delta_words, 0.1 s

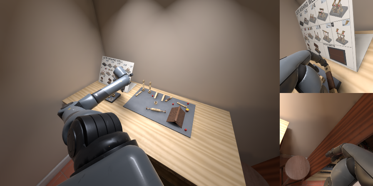R 562 260 -78, 0 100 0, 87 0 50, 96, tips 17 -13 122, 29 106 123, 6 107 125, -18 107 121. L -176 487 674, 0 100 0, 53 0 -85, 53, tips 17 0 124, 28 -94 125, 6 -45 64, -13 -42 57. Base. Head 60 39. Camera 1400, 0 63 78, 100 0 0

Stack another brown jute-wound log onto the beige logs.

R right 0 L left 44 up 4 away 16 ccw 14 tipleft 1 close 15t501483501i498518501m500500500r500500500 B500500500
